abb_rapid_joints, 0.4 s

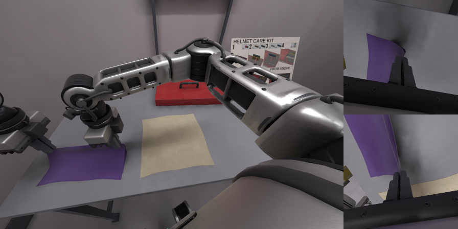R joints 92 10 -95 97 -88 85 21, 383 28 67, 0 0 -100, 91 -41 0, 2. L joints 91 48 -94 96 90 -87 -65, 470 227 67, 0 0 -100, 92 -40 0, 2. Torso joints 397. Base. Head -28 45. Camera 112 -39 413, 62 -34 -70, -48 -88 0
T_ROB_R: MoveAbsJ [92.4,10.4,-95.5,97.1,-88.3,84.9,20.6], vmax, fine, tool0;
T_ROB_R: g_MoveTo 2.2;
T_ROB_L: MoveAbsJ [90.6,47.6,-93.6,96.1,90.1,-86.9,-65.3], vmax, fine, tool0;
T_ROB_L: g_MoveTo 2.2;
Set_torso [397.5];
Set_base [0.0,0.0,0.0];
Set_head [-28.5,44.8];

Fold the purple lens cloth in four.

T_ROB_R: MoveAbsJ [87.6,11.9,-98.8,87.5,-92.0,80.9,10.1], vmax, fine, tool0;
T_ROB_R: g_MoveTo 17.2;
T_ROB_L: MoveAbsJ [85.1,36.6,-94.3,79.2,87.6,-82.4,-70.9], vmax, fine, tool0;
T_ROB_L: g_MoveTo 17.2;
